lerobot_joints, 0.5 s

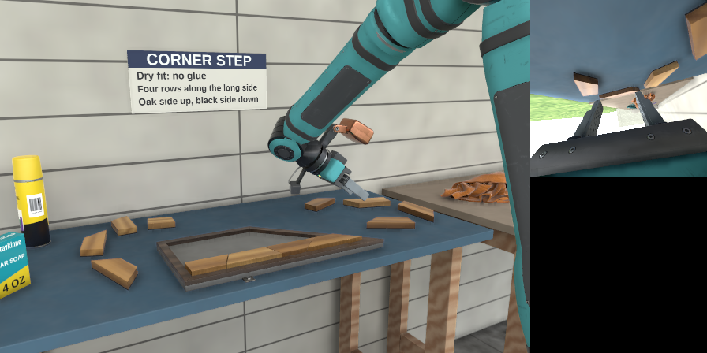R joints -24 11 113 -51 78 125, 677 84 71, 14 -77 -63, 98 18 0, 58. Camera -312 429 325, 97 -12 -20, -12 -99 -1
{"j1.pos": -23.5, "j2.pos": 10.8, "j3.pos": 113.2, "j4.pos": -50.8, "j5.pos": 78.3, "j6.pos": 124.6, "grip.pos": 53}

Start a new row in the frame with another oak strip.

{"j1.pos": -14.7, "j2.pos": 19.7, "j3.pos": 102.5, "j4.pos": -52.2, "j5.pos": 77.0, "j6.pos": 121.4, "grip.pos": 53}
